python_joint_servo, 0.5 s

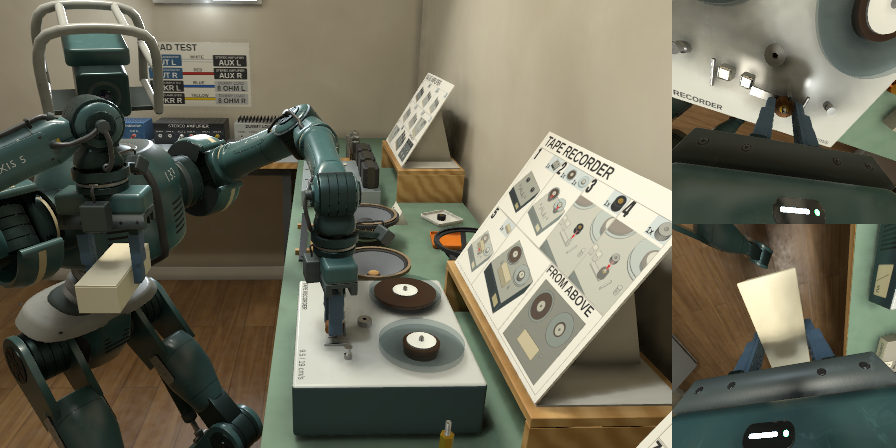R joints 121 55 -82 119 123 -109 126, 322 -214 230, 0 0 -100, 82 57 0, 51. L joints 117 0 -120 58 -51 82 93, 541 -1 121, 0 0 -100, 70 -71 0, 24. Torso joints 252. Base. Camera 937 -617 561, -50 79 -35, 84 54 1
right.servo_j([2.117, 0.967, -1.437, 2.079, 2.151, -1.901, 2.202])
right.gripper.move(0.051)
left.servo_j([2.041, -0.001, -2.094, 1.017, -0.892, 1.431, 1.617])
left.gripper.move(0.024)
torso.move(0.252)
base.move(0.000, 0.000, 0.000)

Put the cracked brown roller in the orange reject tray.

right.gripper.move(0.041)
left.servo_j([2.082, -0.009, -2.067, 0.961, -0.872, 1.510, 1.593])
left.gripper.move(0.000)
